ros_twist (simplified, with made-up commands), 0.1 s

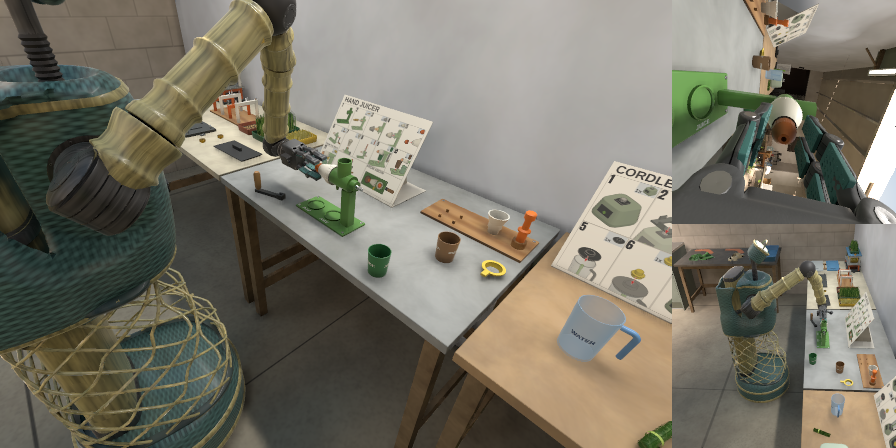R 614 -101 150, 15 -99 -1, -15 -4 99, 42. Base. Camera 116 -908 586, 48 67 -56, 83 -56 3

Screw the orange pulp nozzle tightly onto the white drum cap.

twist: {linear: {x: -0.001, y: 0.000, z: 0.009}, angular: {x: -0.29, y: 1.87, z: 0.01}}
gripper: {position: 0.042}
cmd_vel: {linear: {x: 0.000, y: 0.000}, angular: {z: 0.00}}
